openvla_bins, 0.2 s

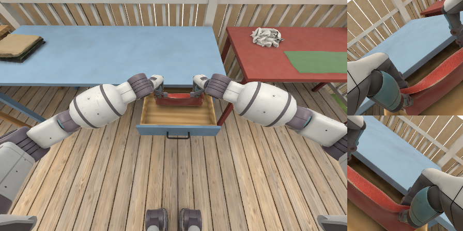R 131 -132 761, -2 38 92, -15 -92 37, 1, tips 22 41 154, 30 63 155, 6 62 153. L -81 -131 762, 4 39 92, -18 91 -38, 1, tips 23 -40 155, 30 -62 155, 6 -60 152. Base. Head 0 58. Camera 1392, 0 -53 -85

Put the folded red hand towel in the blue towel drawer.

128 145 131 126 128 128 0 128 128 128 128 128 128 128 128 128 128 146 131 126 128 128 0 128 128 128 128 128 128 128 128 128 128 128 128 128 128
